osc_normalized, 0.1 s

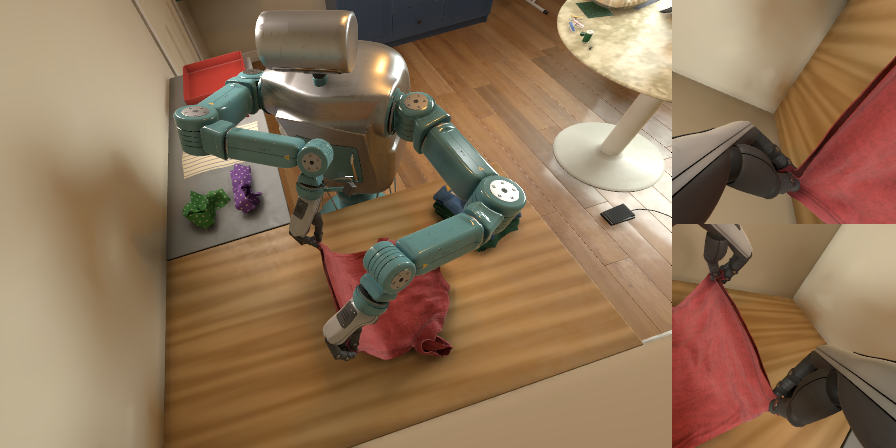R 467 99 130, -7 14 -99, 93 -35 -12, 0, tips 17 40 124, 22 53 126, 5 43 124. L 676 274 131, 24 20 -95, -75 65 -6, 0, tips 16 -39 125, 22 -52 126, 4 -46 125. Base. Camera 789 379 818, -46 -30 -83, -39 91 -12

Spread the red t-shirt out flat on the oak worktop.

[0.043, -0.051, -0.061, 0.019, 0.005, -0.063, 1.00, 0.000, 0.000, 0.000, 0.000, 0.000, 0.000, 0.000, 0.000, 0.000, 0.044, -0.054, -0.063, 0.030, -0.011, -0.017, 1.00, 0.000, 0.000, 0.000, 0.000, 0.000, 0.000, 0.000, 0.000, 0.000, 0.000, 0.000, 0.000]
